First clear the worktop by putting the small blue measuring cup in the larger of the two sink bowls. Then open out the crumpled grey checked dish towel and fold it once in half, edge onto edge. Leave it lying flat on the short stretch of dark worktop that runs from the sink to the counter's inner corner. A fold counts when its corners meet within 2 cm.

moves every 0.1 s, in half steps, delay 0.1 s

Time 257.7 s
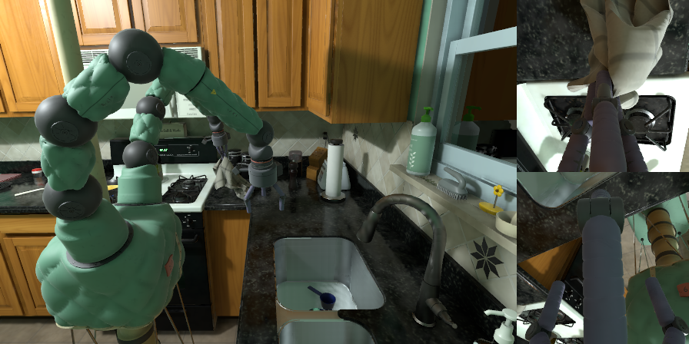C518 R500591452505597522503522402102e436484396 L450595628514597522526518405005e406487551

R466514522543488487500 L506372445518508487500
R465514520543488487500 L505372444518510487500
R465512520543488487500 L505372444519510488500
R465512520543488487500 L505372444519510488500
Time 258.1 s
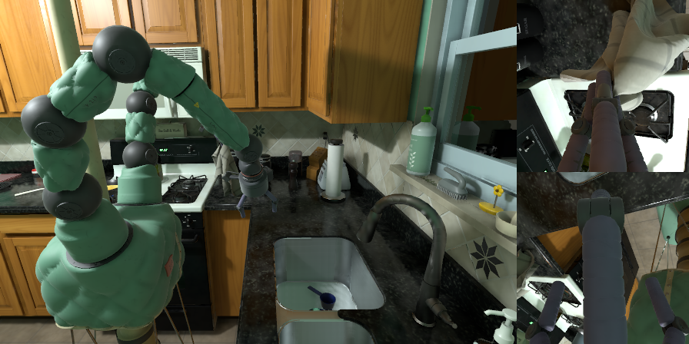C518 R494594456509589546512544411102e432485390 L452573619523592531523526406005e397475535

R466512522543488487500 L505372444518510487500
R466512522543488487500 L505374444518508487500
R466510522543488487500 L506376441518510487500
R466510522543488487500 L506378436518510487500
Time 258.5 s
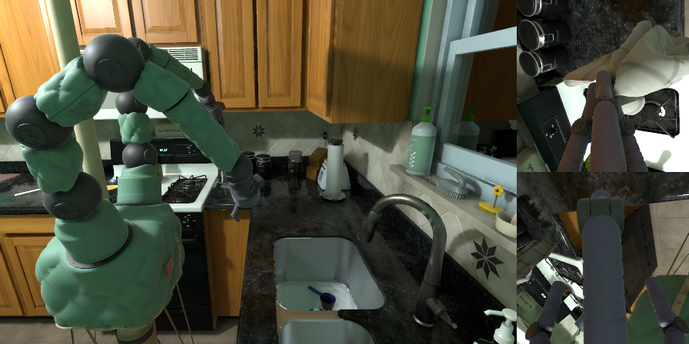C518 R488597460510574566522563426102e430489386 L453552610531586540520535409005e387468518

R468510521545488486500 L507380429517512485500
R466510522545488486500 L509384419517514485500
R466508522545488486500 L511390411517516485500
R463508525543490487493 L512398404515516486500
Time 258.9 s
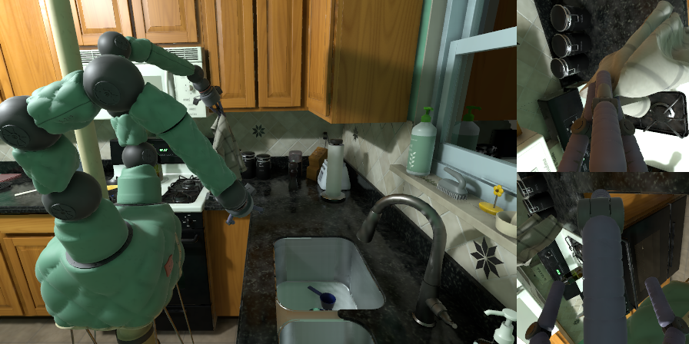C518 R483600464510554583531578446102e430498384 L455532599541579547518543412005e375466504

R464506531543492487500 L511408398513518487500
R463506539543494487484 L513414393512520485500
R464502545545496486500 L515422387511520486500
R462502548544498489475 L517430382509522487500
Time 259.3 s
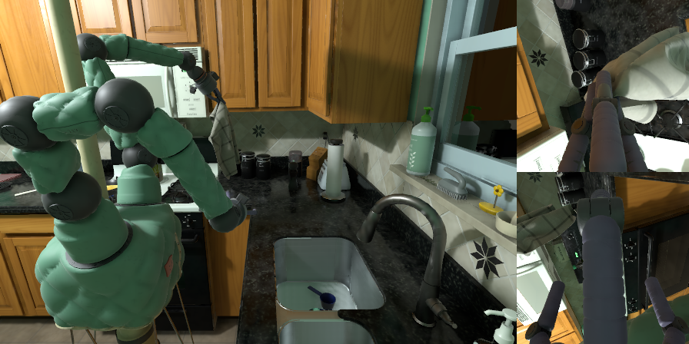C518 R477601469508531595540586468102e434508384 L457516582551570549513550414005e358469497

R464500549542500490500 L517438386509520487500
R468500547538500492500 L516444394508520489500
R469500545537500493490 L515450401508518489500
R472500543534500492500 L514452403506518490500
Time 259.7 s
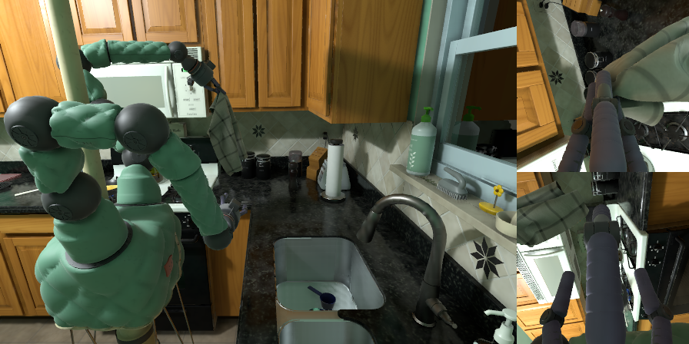C518 R471602477508507599545589490077e439520388 L460506563562563547508554416005e341479506

R471500541534500492491 L513454406506518490500
R472500539532500493500 L513452406506516490500
R471500537532500493497 L512454409506516490500
R475500530527500495500 L511458420507514492500
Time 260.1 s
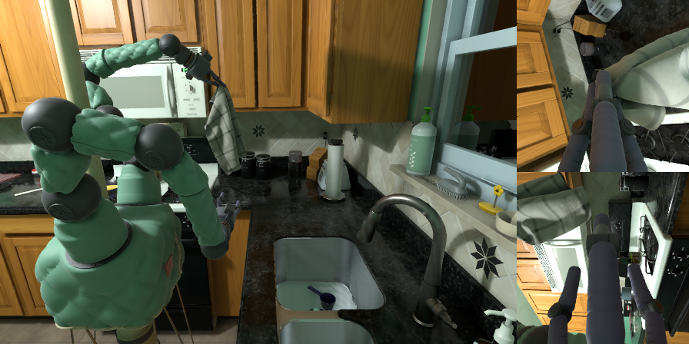C518 R467602485508487599549587508061e443530395 L462498548570558543502557418005e337489528

R480498523522500495500e525538532 L509468437505512493500
R488498511e521522519 L503478458
Re512514510
hold
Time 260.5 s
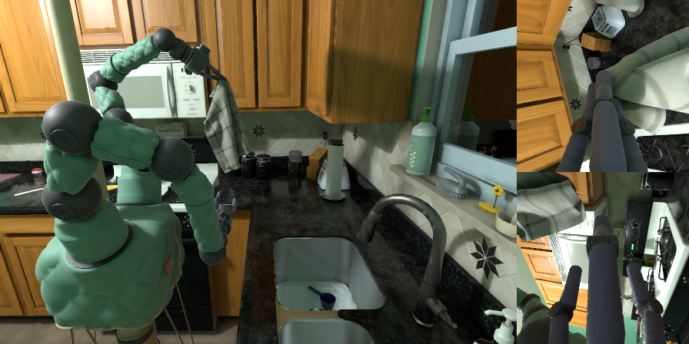C518 R464603490507473596552583519058e447538400 L464493537575553539499560420005e344494544

hold
R497496499
L498496496
hold
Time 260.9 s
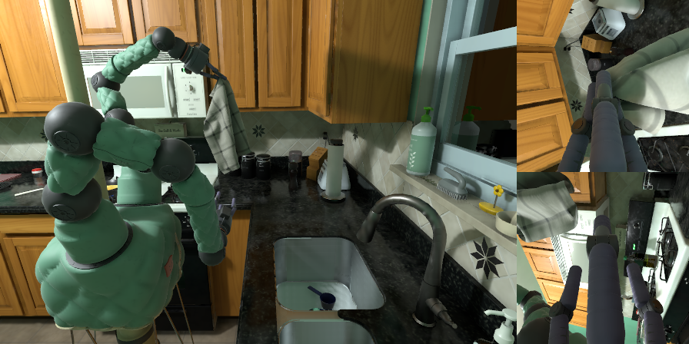C518 R464603490507473596552583520058e447538401 L464492536575553539499560420005e345494545

hold
R496494497 L497498495
hold
R496494497
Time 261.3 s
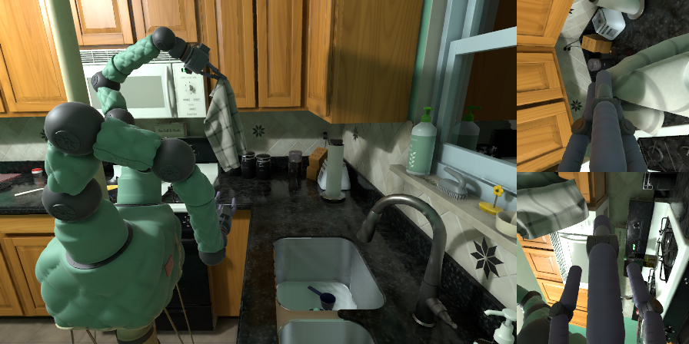C518 R464602490507473596552583520058e447538401 L464492536575553539499560420005e345494545

hold
hold
hold
hold
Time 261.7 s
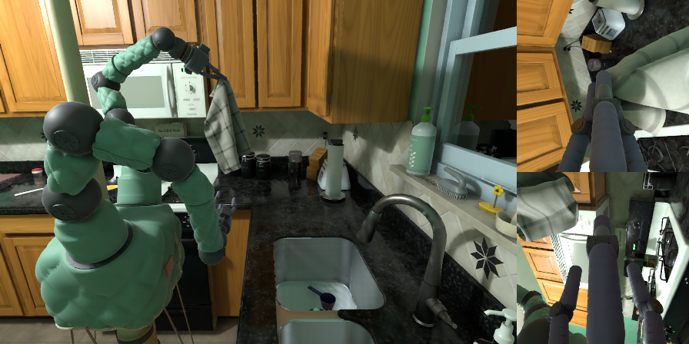C518 R464602490507473596552583520058e447538401 L464492536575553539499560420005e345494545

hold
hold
hold
hold
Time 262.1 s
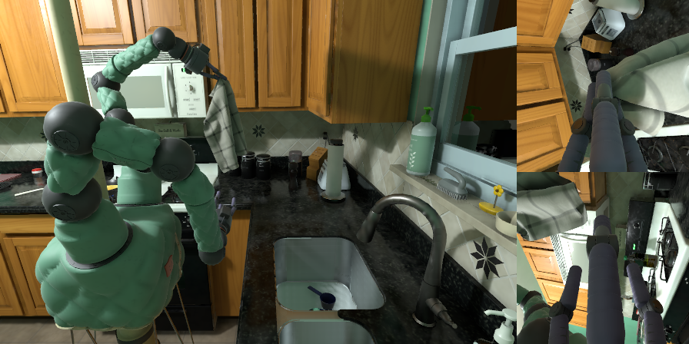C518 R464602490507473596552583520058e447538401 L464492536575553539499560420005e345494545

hold
hold
hold
hold
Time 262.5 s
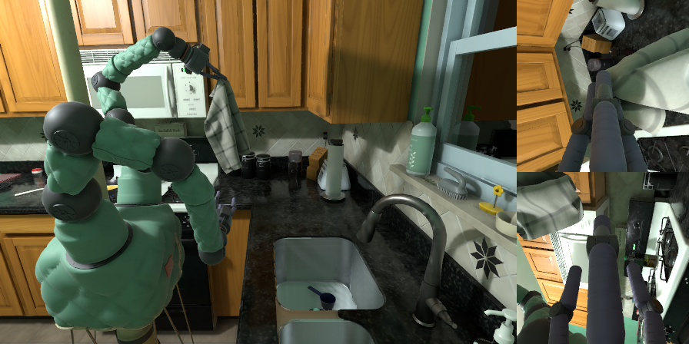C518 R464602490507473596552583520058e447538401 L464492536575553539499560420005e345494545

hold
hold
hold
hold
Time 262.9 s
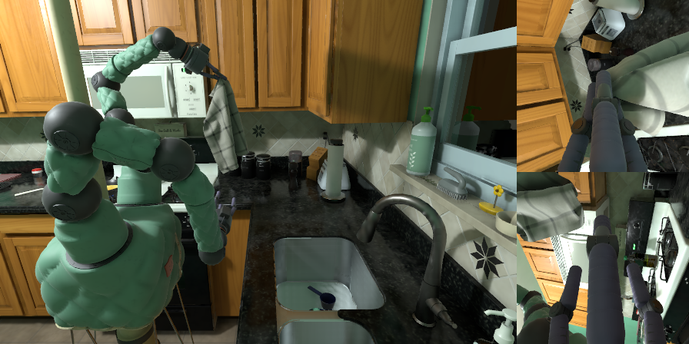C518 R464602490507473596552583520058e447538401 L464492536575553539499560420005e345494545

hold
hold
hold
hold
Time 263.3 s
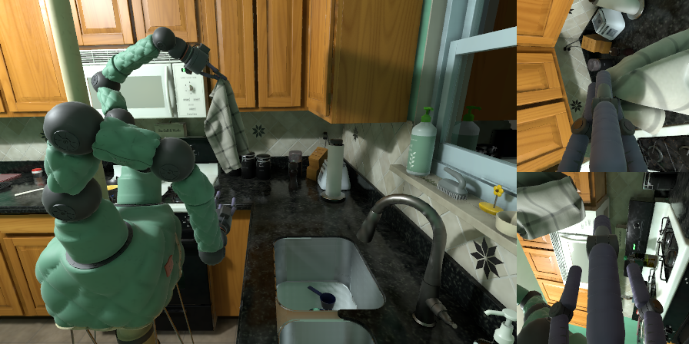C518 R464602490507473596552583520058e447538401 L464492536575553539499560420005e345494545

hold
hold
hold
hold
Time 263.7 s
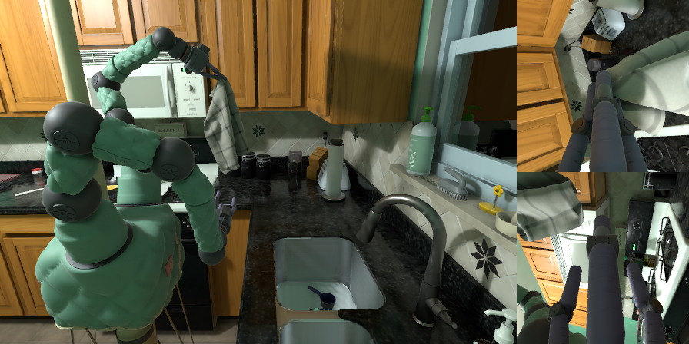C518 R464602490507473596552583520058e447538401 L464492536575553539499560420005e345494545

hold
hold
hold
hold
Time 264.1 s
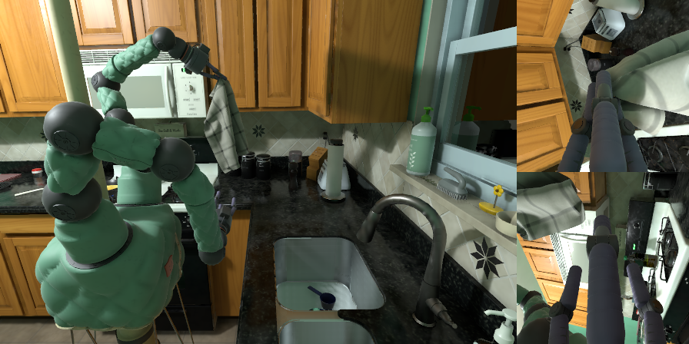C518 R464602490507473596552583520058e447538401 L464492536575553539499560420005e345494545

hold
hold
hold
hold
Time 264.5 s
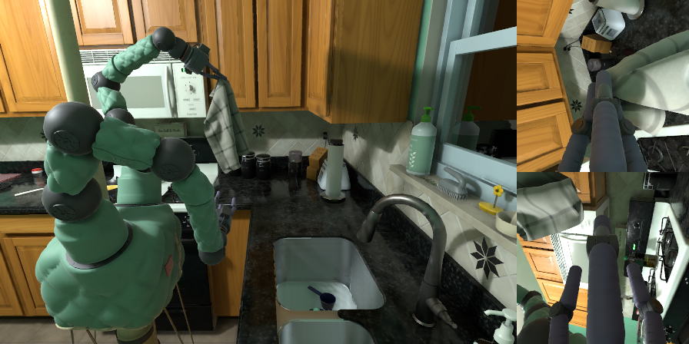C518 R464602490507473596552583520058e447538401 L464492536575553539499560420005e345494545

hold
hold
hold
L496496497494496496500
L496496497485488492500
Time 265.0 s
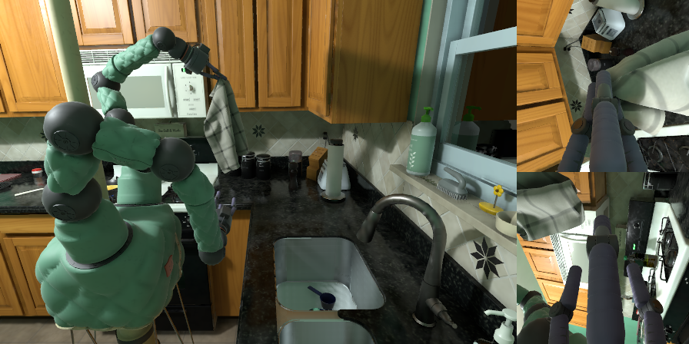C518 R464602490507473596552583520058e447538401 L464492536575553539499560420005e345494545

L496496497473480487500
L497496495464474482500
L497496495457470477500
L496496496453466474500
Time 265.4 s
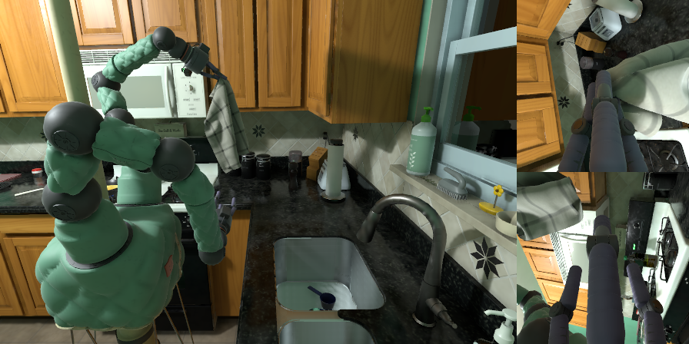C518 R464602490507473596552583520058e447538401 L464492536575553539511549413005e346494545

L496496497451464473500
L496496497448464472500
L496496497448464472500
L496496497448464472500
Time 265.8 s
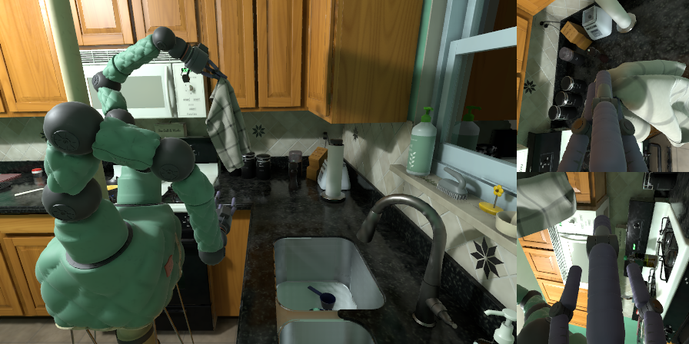C518 R463602490507473596552583520058e447538401 L464492536575553539534520408005e346494545

L496496497448464472500
R498496501502500499500 L496496497448464472500
R501494515504502500500 L496498497448464472500
R505492536506502499500 L496498497448464472500
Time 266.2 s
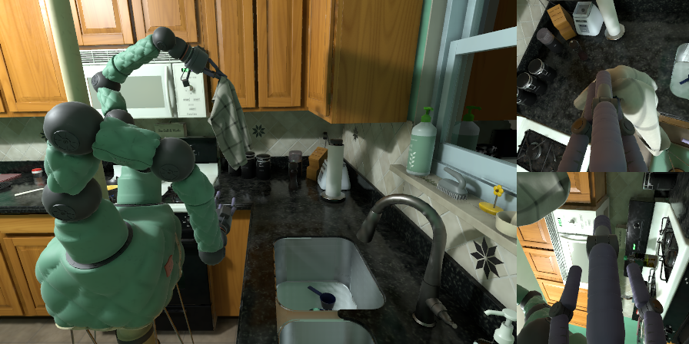C518 R464602490507473596552583520058e447538401 L464492536575553539553485417005e345494545

R509488563511504499500 L496496497449464474500
R513484583513506498500 L496496497449464474500
R513484592513506498500 L498496496454468476500
R513484588513506498500 L498498496461472480500
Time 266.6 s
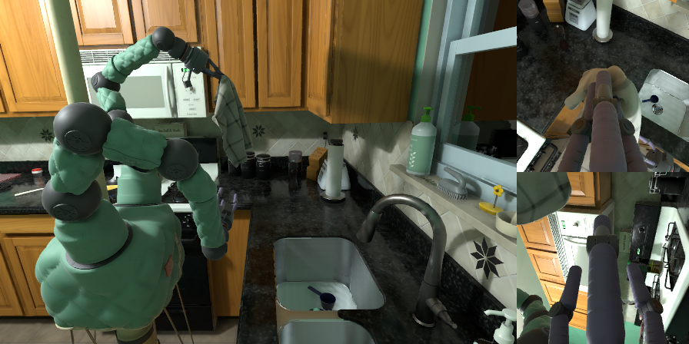C518 R465601499509468594552582523058e447540410 L464492536575553539564454439005e345495544

R511486571511506499500 L496496496470480484500
R507488550509504500500 L496496496479486490500
R503492528 L496496496488492495500
hold
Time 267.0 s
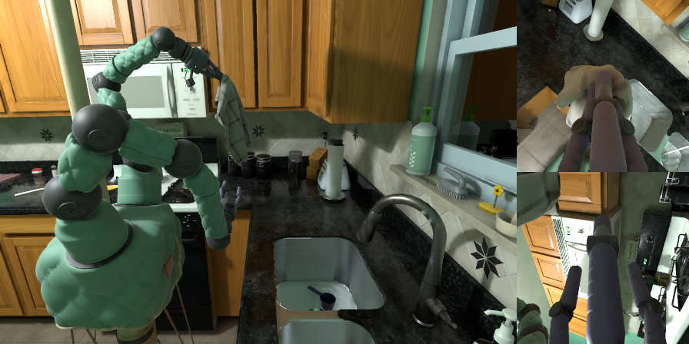C518 R468599512511461592554580527058e446543422 L464492536575553539566437459005e346495545

L497496495499498498500
hold
L496496497
hold
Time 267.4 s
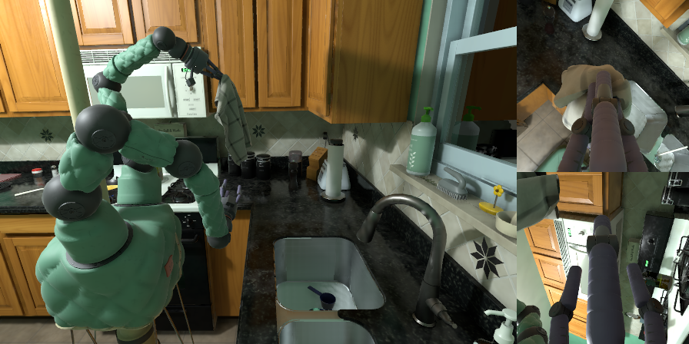C518 R468599514512461591554580528058e446544423 L464492536575553539566435461005e346495545

hold
hold
hold
hold
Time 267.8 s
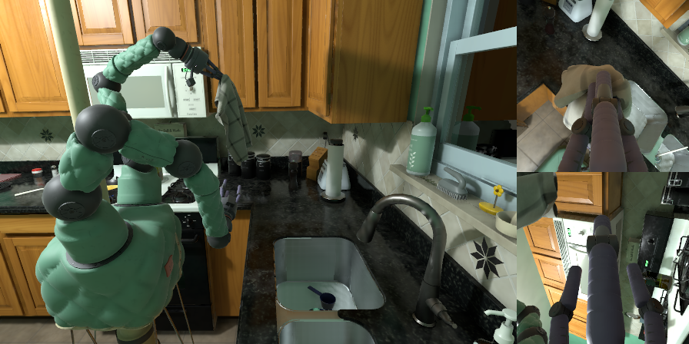C518 R468599514512461591554580528058e446544423 L464492536575553539566435461005e346495545

hold
hold
hold
hold
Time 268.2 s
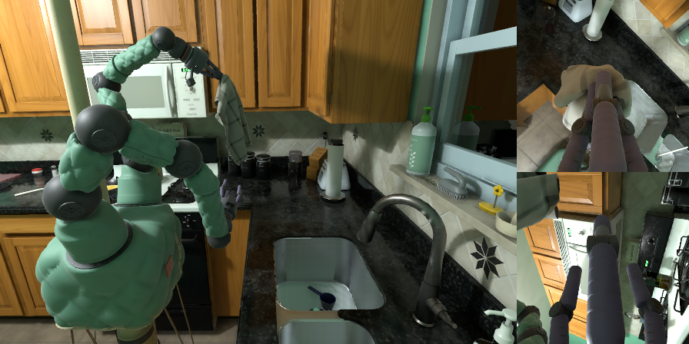C518 R468599514512461591554580528058e446544423 L464492536575553539566435461005e346495545

hold
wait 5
R500484500499506498500
R503470501497514495500
R508450503494522492500
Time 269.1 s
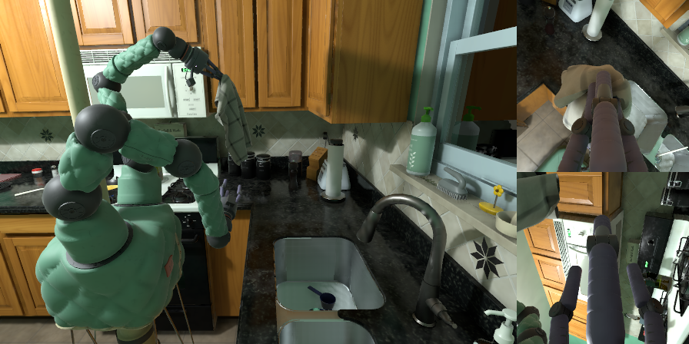C518 R468598514513461591554580526058e446543424 L465492536575553539566435461005e346495545

R509440504492526488500
R512432505492528488500
R512432510492528488500
R512436514494522492500
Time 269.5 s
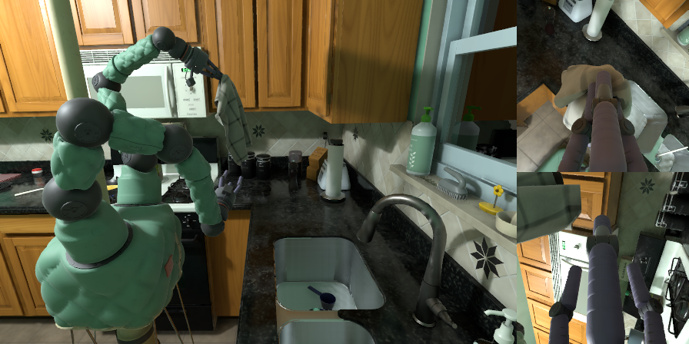C518 R470588515524464590562577514058e441534424 L464492536575553539566435461005e346495545

R512444523495516494500
R513454529
R513462534
R510468533500502500500
